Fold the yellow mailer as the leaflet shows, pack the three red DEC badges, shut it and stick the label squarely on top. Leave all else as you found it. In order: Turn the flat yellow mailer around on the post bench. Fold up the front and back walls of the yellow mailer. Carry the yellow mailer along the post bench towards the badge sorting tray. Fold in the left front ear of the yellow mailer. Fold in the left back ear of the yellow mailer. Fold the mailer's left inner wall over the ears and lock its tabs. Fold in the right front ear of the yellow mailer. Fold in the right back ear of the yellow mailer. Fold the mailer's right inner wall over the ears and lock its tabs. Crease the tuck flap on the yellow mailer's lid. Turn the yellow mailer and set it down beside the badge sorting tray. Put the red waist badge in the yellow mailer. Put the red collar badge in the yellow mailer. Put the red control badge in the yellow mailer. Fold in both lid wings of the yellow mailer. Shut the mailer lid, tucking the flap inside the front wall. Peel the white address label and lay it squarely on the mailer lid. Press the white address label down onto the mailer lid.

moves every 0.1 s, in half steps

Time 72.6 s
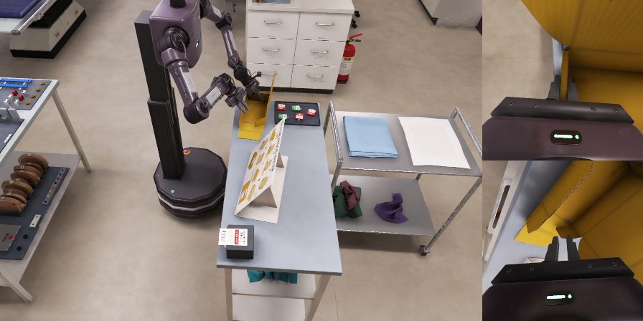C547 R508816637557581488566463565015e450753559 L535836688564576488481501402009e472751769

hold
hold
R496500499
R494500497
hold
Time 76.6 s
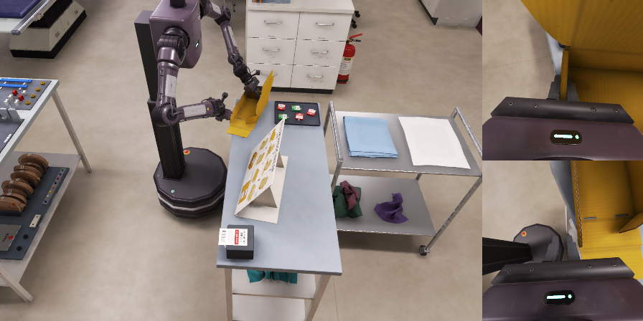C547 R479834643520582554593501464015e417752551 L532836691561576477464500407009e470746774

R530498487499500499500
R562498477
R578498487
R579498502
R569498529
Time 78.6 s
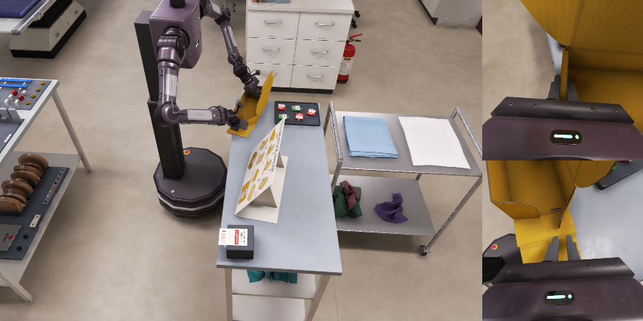C547 R507834622543576549583488446015e421750549 L532836691561576477464501407009e470746775

R570498460507514507500
R579498483507514507500
R560498525506512506500
R527498561503510506500
R481498562503508503500
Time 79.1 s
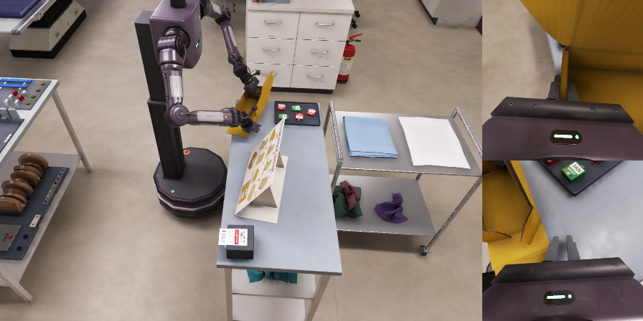C547 R523834623544576549577497436015e430756555 L532836691561576477464501407009e470746775

R447498548503508500500
R438500548503508497500
R451500558501508496500
R476500569501508496500
R505500575503508497500
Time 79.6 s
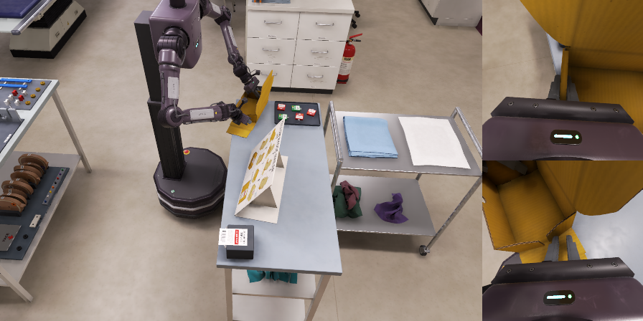C547 R512833638549573547571497430015e422760558 L532836691561576477464501407009e470746775

R524500566503508497500
R533498552501508496500e526530539
R523498531503506497500
R506496511503504500500
R483488503507510507500
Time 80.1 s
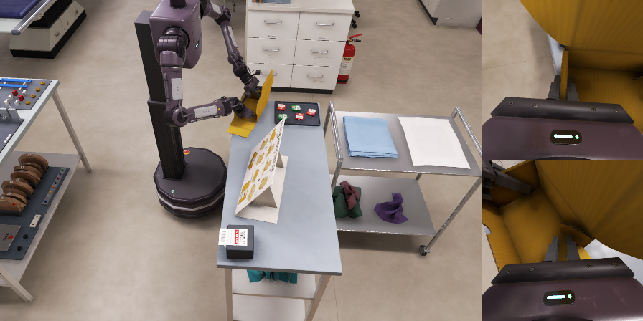C547 R518833650553572545567498426015e425767566 L532836691561576477465501407009e470746775

R469476506514518514500
R469464506518522518500
R475456503518522521500
R482452496520520523500
R489452489520520523500
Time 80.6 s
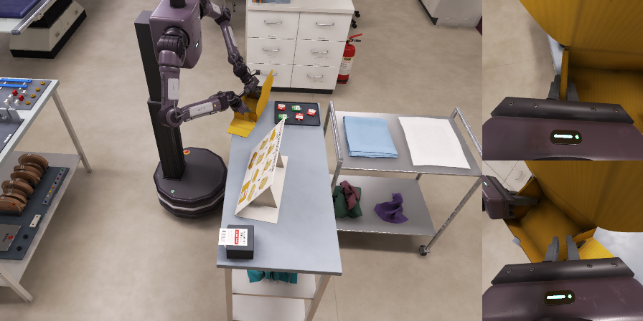C547 R511823651549573547549521416015e420766565 L532836691561576477464501407009e470746775

R486464475520518525500
R484474459520518525500
R480486444520518525500
R476496434520516525500
R477500429520516525500
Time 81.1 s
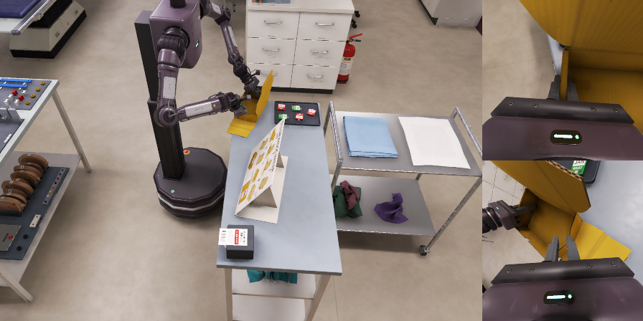C547 R506817638540574554526547416015e415759557 L532836691561576477464501407009e470746775

R478500434519516524500
R487500459511510517500
hold
R499498501500500500500
hold
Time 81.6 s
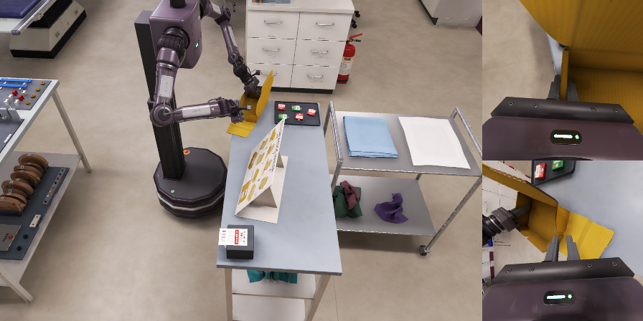C547 R503817628535574558513557419015e413754553 L532836691561576477464501407009e470746775

hold
R491506472507508510485 L499504499496500499500
R483512441513514521500 L497502500494500500500
R478514431516516524500 L499502501492500500500
R478512431516516524500 L500500500492500500500
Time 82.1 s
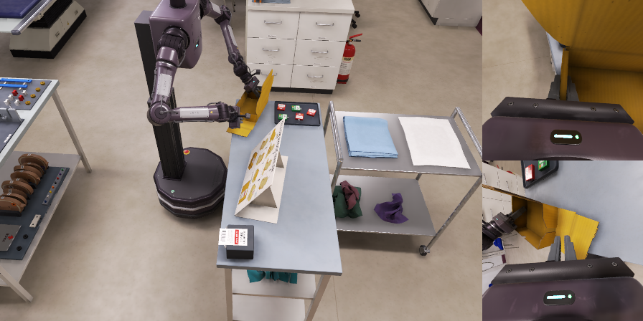C547 R500819618532573561499564423000e411750550 L532836691560576474464497407009e470745776

R477512432513516524500 L500500500493500501500
R480514435514516523500 L500498500492500503500
R484528448511514520500 L499498501492500503500
R490544465509510514500
R496562490506504508500 L497498500497502500500
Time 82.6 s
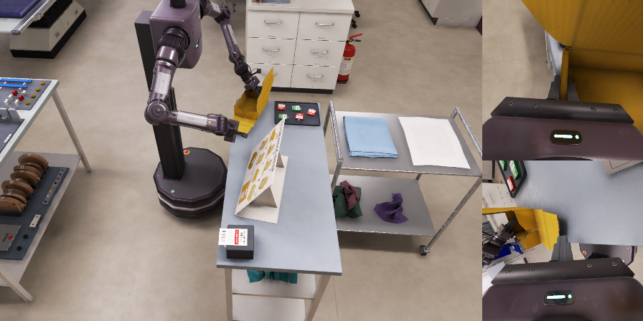C547 R496825603526571565477570433000e410747548 L532836691559575470464491407009e469744777

R503570514
R511546534
R516514547
R517500554
R519494555499502499500
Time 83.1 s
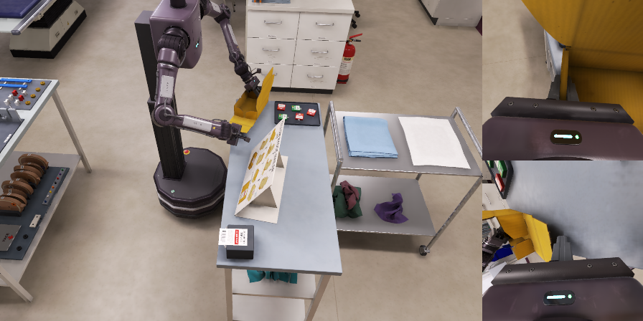C547 R499837610525570566475571434000e415756555 L532835691559575469464490407009e469744777

R519480547497502494500
R517462540497500492500 L499498499500500500500
R516454541497498489500 L493498487500500500500
R513454541494498486500e497498497 L491498486501502499500
R514456545494500483500e494500500 L493500487503502497500e508504491
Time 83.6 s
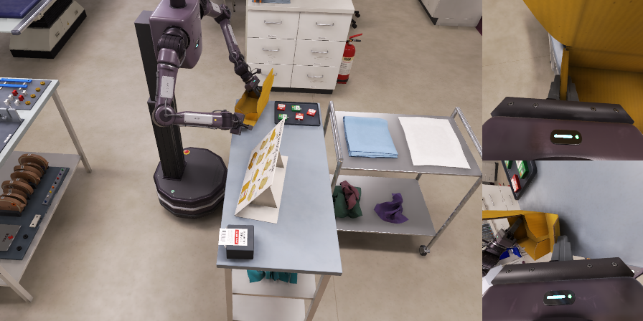C547 R504827622531571563480570431000e414757555 L533836693560576474465496407009e469745776

R517462554494500480500 L493502484503502497500
R517470554493500479500 L496504493504502496500
R520474554493500476500 L496504493503500494500
R520480554491500475500
R517486551491500475500
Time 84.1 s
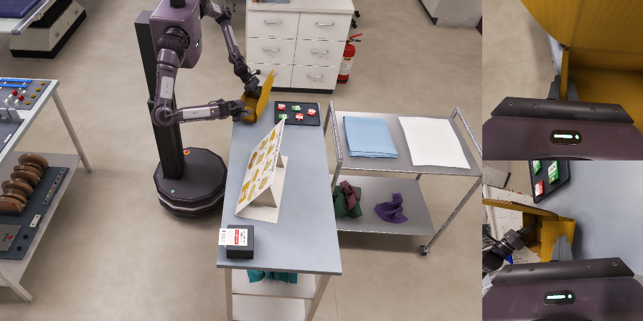C547 R510819636546567558494567426000e412761560 L532836692560576477464501407009e471745775

R510492532494500483500
hold
hold
R499502499
hold
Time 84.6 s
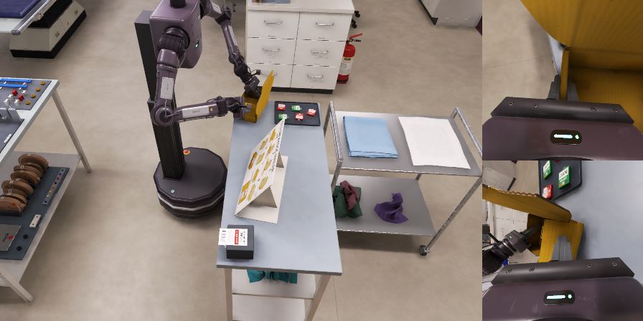C547 R511818640551565556499566425000e411763562 L532836692560577477464501407009e471745775

R499502499500500500540
R499502499500500500540
R497502497499500501540
R497502497499500501540
R499502499500500500540
R497502500500500500540
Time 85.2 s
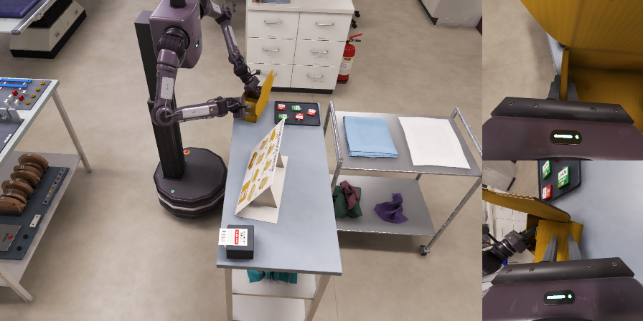C547 R512818640551565556499566425028e411763562 L532836691560576476463501407009e471745775

L497506497
hold
hold
hold
R501502501496500499500
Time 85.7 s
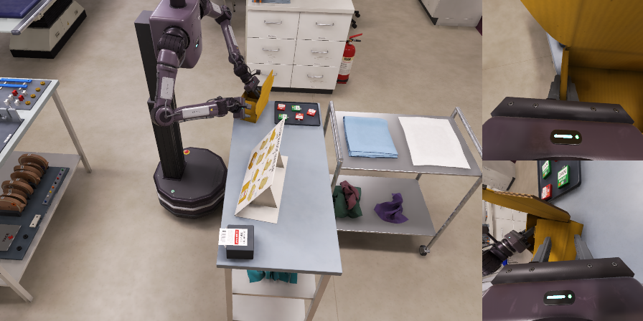C547 R511818640551566556499565424046e411763562 L532836691560576476463500407009e471745775

R506508506487504496500
R511518511483506494500
R514528517483506492500
R514530517480508492500
R510528513475512494500
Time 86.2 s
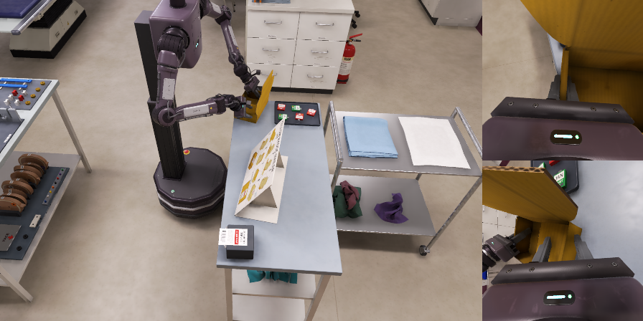C547 R514824643557570543498554416046e412767568 L532836691560577477464501407009e471745775

R507522510470516496500 L499504496499500496500
R504518507469518497500
R503516503467520499500 L497504497
R501514501467520499500
R500512500467522499500e568518531
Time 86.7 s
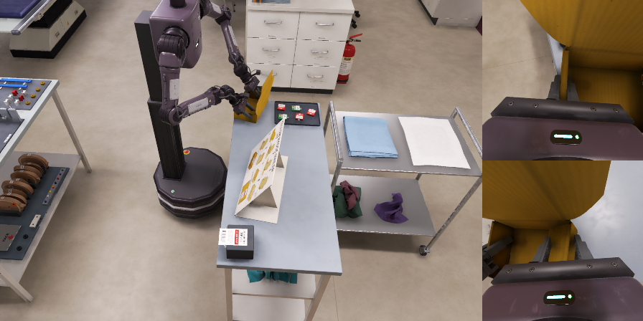C547 R516828646563577508482525405046e417773578 L532836691560577477464501407009e471745775

R499516499467522499500
R500520497467522499500
R499520496469524497500
R499514496475520497500
hold
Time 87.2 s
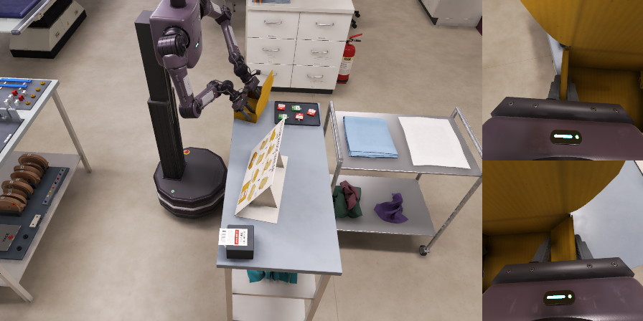C547 R516833646563574477465501406046e438777592 L532836691560577477464501407009e471746775

R499502496
hold
hold
R499498493499502501460
R496498487499502501460
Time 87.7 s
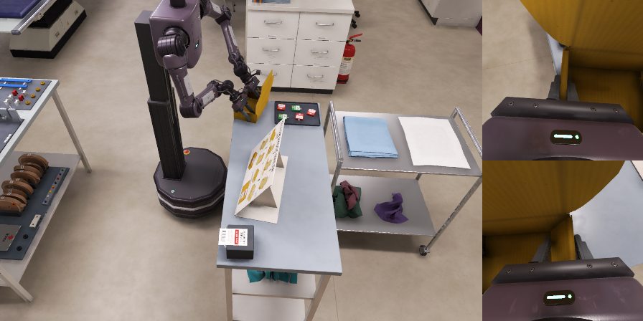C547 R516833645562574476464500407046e439777593 L532836691560576477463501407009e471746775

R494500486499500499460
R493500484
R493498484
R496498484500500500465
R496500487 L500506503501498496500
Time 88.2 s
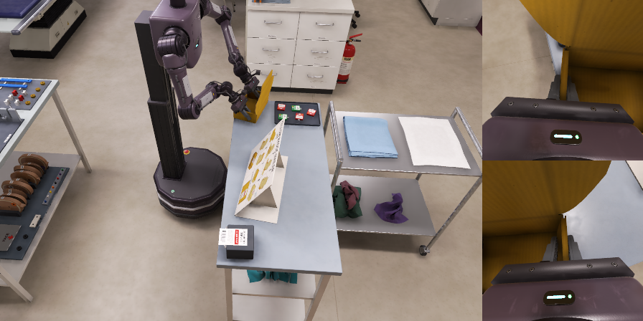C547 R515832643563574477464501407020e437776590 L532836691560576476463500407009e471746775

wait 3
R499502501500500500500
hold
hold
R499504501500500500507
R499510501
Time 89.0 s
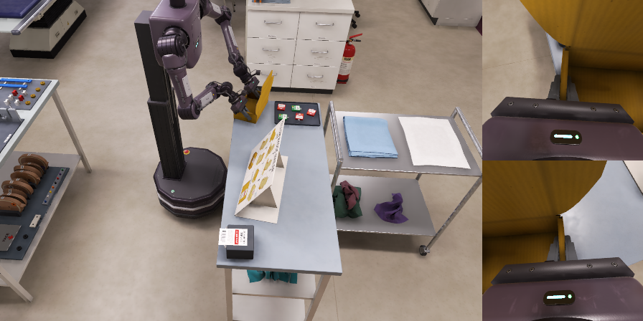C547 R515833641563574476464500407009e437776590 L532836691560577477464501407009e471746774

R499518501
R497526500
R497530500500500500507
R497534500
R497538500
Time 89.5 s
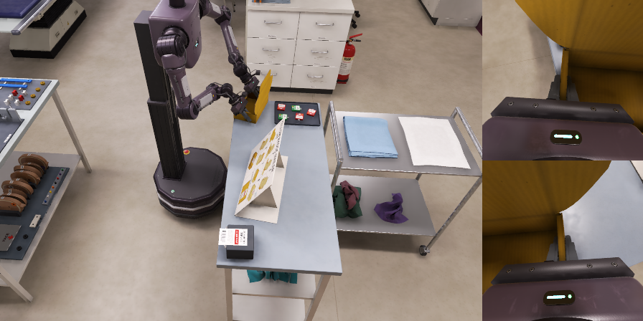C547 R514836641561575476463500407010e436777590 L532836691560577478464501407009e471746774

R499544499
R499544499
R503502500500500500500 L503502500500500500500
hold
hold
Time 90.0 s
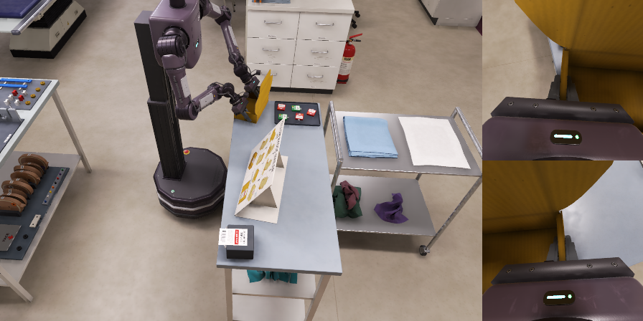C547 R515836642558578478464501407010e435777590 L533836691560577478464501407009e471746775

hold
hold
R500502500499500496490 L497502500500500500526
hold
hold
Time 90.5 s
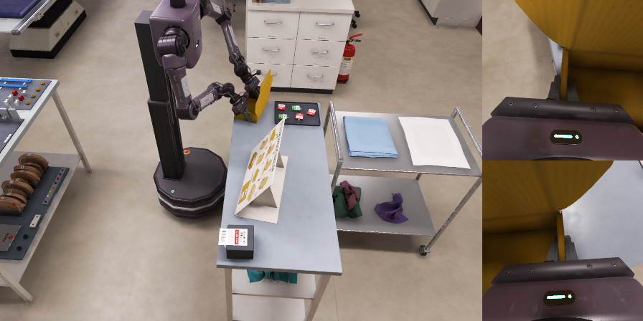C547 R515836642558578478464501407010e435777590 L533836691560577477464500407009e471746775

hold
hold
hold
L494496500501502499500
L487460504501514499500
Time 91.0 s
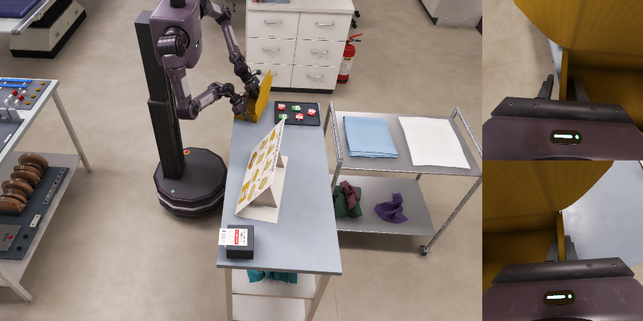C547 R515836642558578478464501407009e435777590 L532835691559577477463501407035e471745775

R499502499 L480420509499526499500
L479402510499530499500
L480402509500532500500
R501504496499498499500 L483404506500534500500
R506504494499494499500 L486408503500536500500
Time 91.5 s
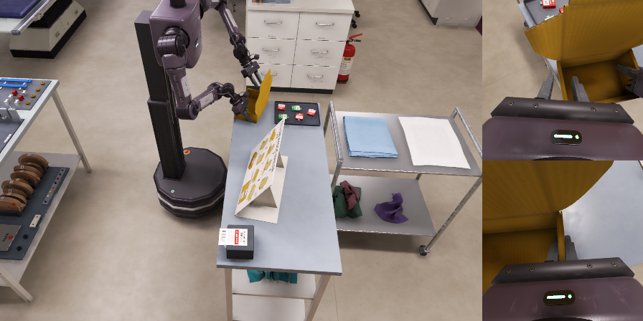C547 R515836642559578478464501407009e435777590 L527813694552577463441501419035e465727787

R513502487500488497500 L487408501499536501500
R518502479500482497500 L487410501499536501500
R520502477499480496500 L487410501501536501500
R518502479500480497500 L490412499501536501500
R517502483500482497500 L494426492499536501500
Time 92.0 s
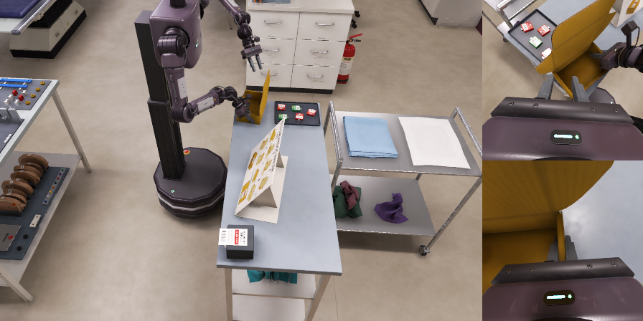C547 R520836638561578487478501402009e430775582 L524786695534577446416500447035e459713792

R514504486499486496500 L501440484499538501500
R508506491500492497500 L510456476500536500500
L515470467500534500500e551516480
R501508496 L522482460499532501500
L525488455499534501500
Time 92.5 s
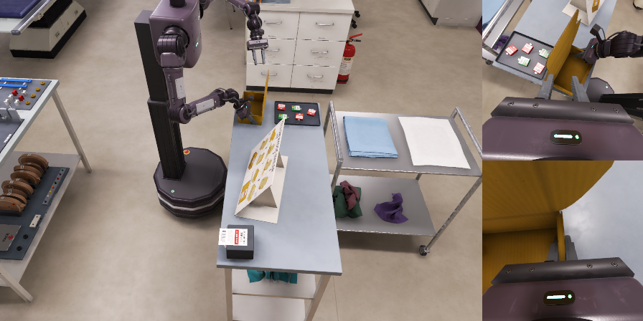C547 R521836637562578491484501401009e428774580 L527775688513577437402499478035e470715788

L527494450500536500500
L529496448500536500500
L529498448501536501500
L527496453500532500500
L515496470500520500500
